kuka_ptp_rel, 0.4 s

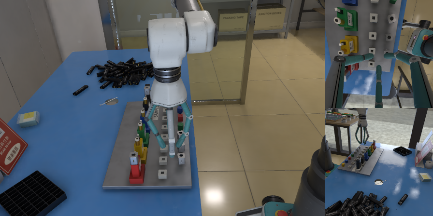R joints 99 19 -102 123 84 -80 -59, 448 65 77, 0 0 -100, -96 28 0, 32, tips 0 -23 199, 19 11 200, -19 11 200. Torso joints 248. Base. Camera 338 584 538, 20 -82 -54, -98 -20 -6

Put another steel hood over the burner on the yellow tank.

PTP_REL {A1 -1.21, A2 0.81, A3 -1.36, A4 1.56, A5 -2.31, A6 0.49, A7 1.15}
